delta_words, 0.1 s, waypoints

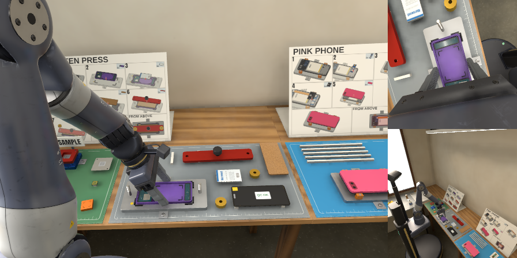R -105 568 491, 41 91 -1, 0 -1 -100, 72. Base. Camera 596, -3 60 80, 100 4 0

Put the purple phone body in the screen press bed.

R right 0 cw 1 open 9 B501500500
